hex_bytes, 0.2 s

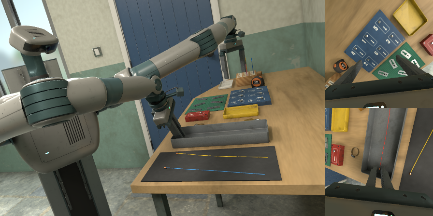R -8 358 889, 26 90 34, -28 41 -87, 15. L 344 239 1305, 0 100 0, -83 0 -56, 128. Camera 1185, -6 25 97, 97 22 0

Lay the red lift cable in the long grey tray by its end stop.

841775663800800800D5E800800800800800800000
